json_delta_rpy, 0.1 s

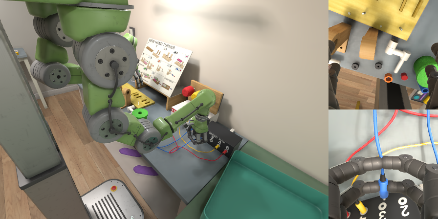R 471 -252 62, -2 0 -100, 35 94 -1, 0, tips 18 -6 128, 18 4 128, -18 11 128, -18 -11 128. L 447 303 187, 0 0 -100, 34 -94 0, 126, tips 18 74 147, 18 -74 147, -18 -74 147, -18 74 147. Base. Camera -60 -540 635, 59 58 -56, 74 -67 7

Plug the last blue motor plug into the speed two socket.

{"right": {"position": {"x": 8.9, "y": 2.7, "z": -4.5}, "rotation": {"roll": -0.2, "pitch": 0.1, "yaw": 4.2}}}
